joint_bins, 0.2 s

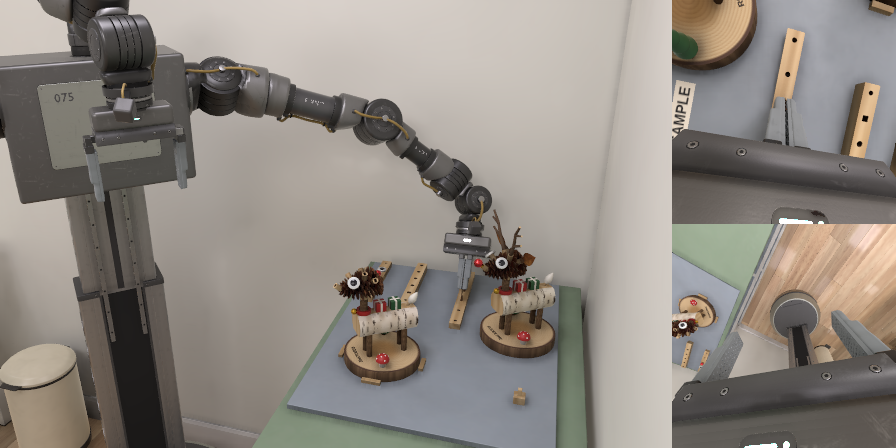R joints 142 -11 -137 83 -34 57 -169, 527 4 1353, 0 0 -100, 0 -100 0, 110. L joints 47 73 -115 37 4 57 -120, 355 749 921, 35 -35 -87, -70 -72 0, 1. Torso joints 920. Base. Camera 1471 -126 1662, -83 40 -38, 44 90 -2

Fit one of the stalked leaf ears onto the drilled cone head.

128 128 128 129 128 128 128 255 149 136 112 143 120 123 123 7 128 128 128 128
